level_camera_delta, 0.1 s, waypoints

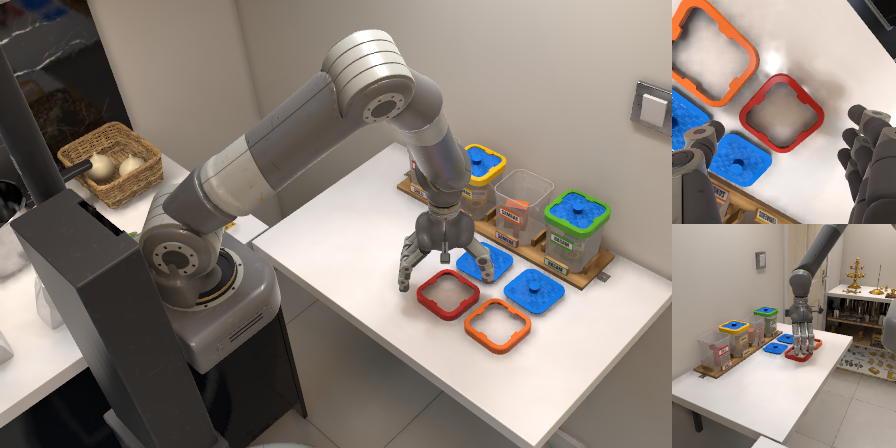R 101 1122 1050, 1 100 0, -99 1 15, 144, tips 0 -85 176, 30 83 178, 0 83 178, -30 83 178. Camera 1193, -8 67 74, 99 11 0

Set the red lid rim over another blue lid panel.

R500520500500500500501t500499500i500500500m500500500r500500500
